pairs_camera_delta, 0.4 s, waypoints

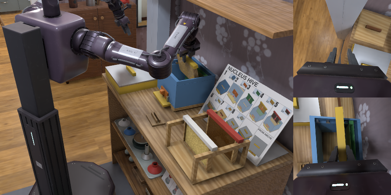R 211 -203 1549, 7 47 88, 90 -40 15, 24. L -126 -425 1932, 32 66 68, 57 44 -69, 34. Base. Camera 900, 1 -85 -53

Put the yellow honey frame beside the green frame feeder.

R: position x=+15 y=+16 z=+17 rotation rx=-2.7 ry=-4.1 rz=+7.3 grip=-23 | L: position x=+0 y=+0 z=+0 | base forward=+0 left=+0 turn_left=+0.0
